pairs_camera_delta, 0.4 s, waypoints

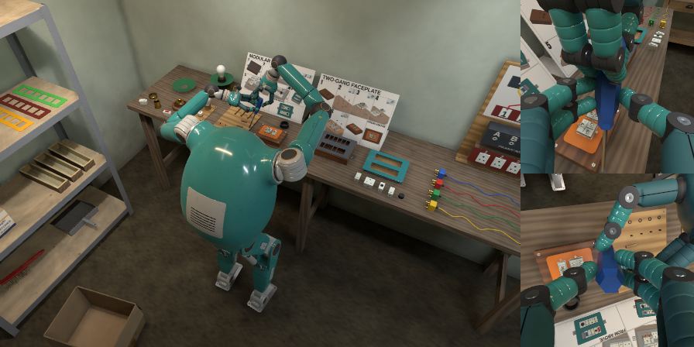R 1 -351 1821, -36 61 71, -79 -61 13, 16, tips 0 -18 145, 12 15 146, -12 16 147. L -19 -334 1847, 94 31 18, -11 73 -67, 20, tips 0 19 145, 12 -18 146, -12 -18 146. Base. Camera 2171, 0 -68 -73

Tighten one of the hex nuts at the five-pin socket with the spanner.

R: position x=+0 y=+0 z=+0 grip=-15 thumb thumb_x=+0 thumb_y=+8 thumb_z=-3 index index_x=+0 index_y=-5 index_z=-2 middle middle_x=+0 middle_y=-8 middle_z=-3 | L: position x=+0 y=+0 z=+0 grip=-15 thumb thumb_x=+0 thumb_y=-20 thumb_z=-9 index index_x=+0 index_y=+16 index_z=-6 middle middle_x=+0 middle_y=+15 middle_z=-6 | base forward=+14 left=+29 turn_left=+0.1
